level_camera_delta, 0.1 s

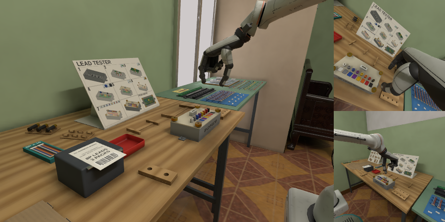R 199 125 828, -6 100 3, -83 -7 56, 37, tips 21 26 176, 21 107 178, 9 62 105, -14 57 94, -30 55 84. Base. Camera 317, 1 31 95, 100 -2 0

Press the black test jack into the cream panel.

done
